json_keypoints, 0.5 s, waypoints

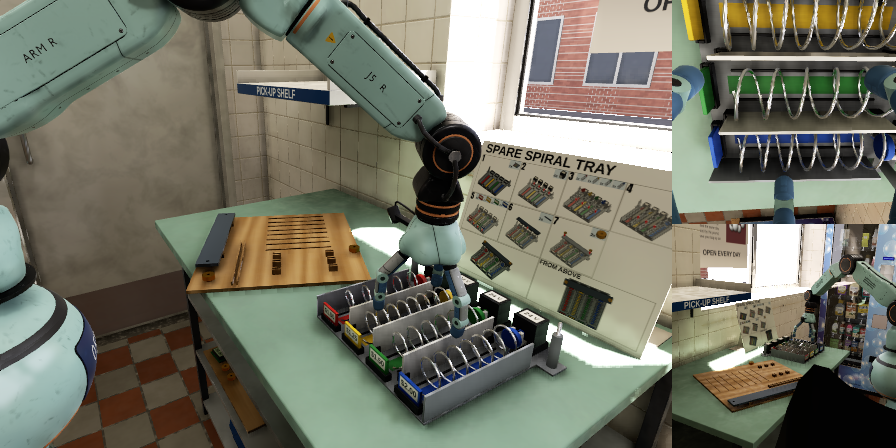R 546 -245 106, 4 11 -99, 85 -53 -2, 123, tips 0 -69 147, 60 34 147, -60 35 147. Base. Camera 117 -648 451, 51 78 -35, 83 -55 0
{"arm": {"points": [540.2, -258.1, 225.5, 485.0, -206.9, 107.9, 606.1, -282.4, 104.8], "thumb": [0.0, -69.2, 147.2], "index": [60.2, 34.4, 146.5], "middle": [-60.2, 34.8, 146.8]}, "base": [0.0, 0.0, 0.000]}

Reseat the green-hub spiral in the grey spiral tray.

{"arm": {"points": [563.8, -253.1, 229.2, 496.1, -236.2, 108.3, 638.3, -225.4, 114.4], "thumb": [0.0, -69.4, 147.1], "index": [60.6, 34.3, 146.9], "middle": [-59.7, 34.3, 147.3]}}
